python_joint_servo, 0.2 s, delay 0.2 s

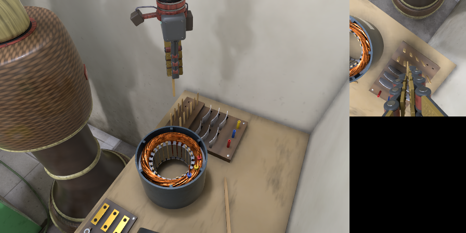R joints 26 12 37 103 2 27 -18, 473 -203 267, 1 1 -100, 16 99 1, 2. Torso joints 391. Camera 335 -710 684, 16 63 -76, 95 -29 -4
arm.servo_j([0.448, 0.208, 0.654, 1.793, 0.033, 0.473, -0.316])
arm.gripper.move(0.002)
torso.move(0.391)

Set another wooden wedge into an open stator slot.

arm.servo_j([0.621, 0.193, 0.667, 1.818, 0.009, 0.452, 0.379])
arm.gripper.move(0.000)
